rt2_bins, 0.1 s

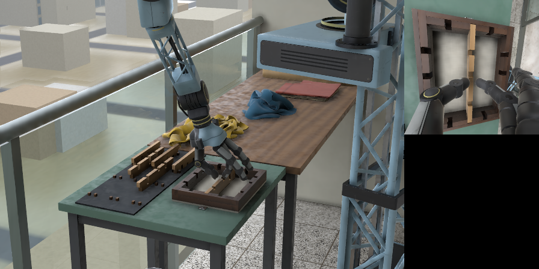R 520 -83 60, -20 -23 -95, -94 -24 25, 11, tips 0 -16 173, 30 95 176, 0 18 178, -30 95 176. Camera -656 1460 856, 59 -74 -32, -78 -63 0

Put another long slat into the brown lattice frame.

0 133 130 131 131 128 109 227 128 127 129 128 135 124 128 128 128 128 135 124
